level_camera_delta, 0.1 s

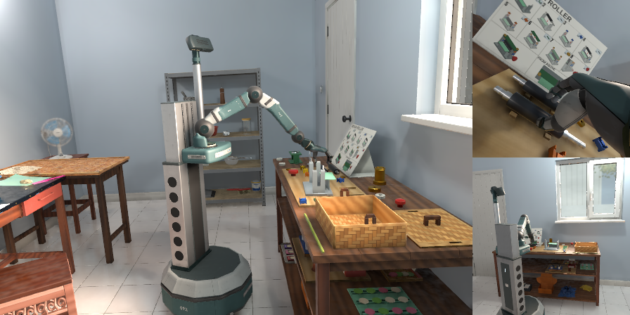R 501 472 2033, 21 97 12, 98 -21 -5, 46, tips 15 16 124, 24 76 125, 6 78 125. Base. Camera 543, -1 20 98, 100 5 0

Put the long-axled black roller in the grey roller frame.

R500504500500500500495t500502500i500500500m500499500
